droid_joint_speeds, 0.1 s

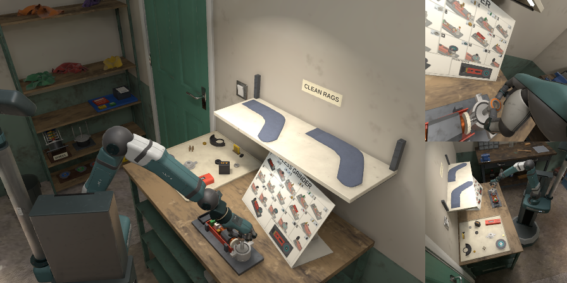R joints 102 19 115 9 13, -29 -540 108, 13 -5 -99, -38 -92 0, 13, tips 17 27 107, 18 65 108, 6 45 64. Torso joints 577. Base. Camera -961 -395 1139, 84 -4 -54, -6 -100 -2

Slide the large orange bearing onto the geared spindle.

[0.00, 0.00, 0.00, 0.00, 0.00, 1.00, 0.000, 0.000, 0.000, 0.000, 0.000, 0.000, 0.000, 0.000, 0.000, 0.000, 0.000, 0.000, 0.00]
